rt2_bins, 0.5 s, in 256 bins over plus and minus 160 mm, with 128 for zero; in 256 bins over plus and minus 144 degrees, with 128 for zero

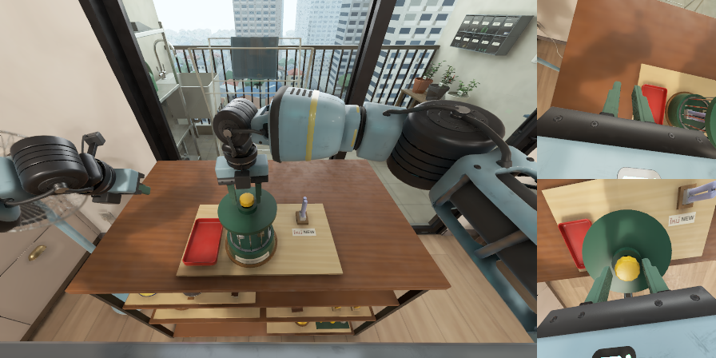R 455 59 225, -1 0 -100, 10 -100 0, 50. L 473 337 237, 57 1 -82, 0 -100 -1, 20. Base. Camera 124 0 589, 75 0 -67, 0 -100 0

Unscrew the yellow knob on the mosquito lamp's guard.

0 128 128 128 128 128 72 138 128 128 128 128 128 128 208 128 128 128
